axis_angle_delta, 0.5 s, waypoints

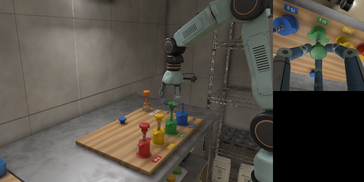R 382 -96 170, -1 0 -100, 10 99 0, 34, tips 0 -25 147, 21 13 146, -21 13 146. Base. Camera -92 721 477, 62 -74 -26, -76 -64 0

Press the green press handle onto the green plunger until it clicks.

position: 0.0 0.0 -1.2; gripper: 1.9; thumb: 0.0 1.5 -0.6; index: -1.8 -1.2 -0.9; middle: 1.9 -1.1 -0.9
base: 0.0 0.0 0.0
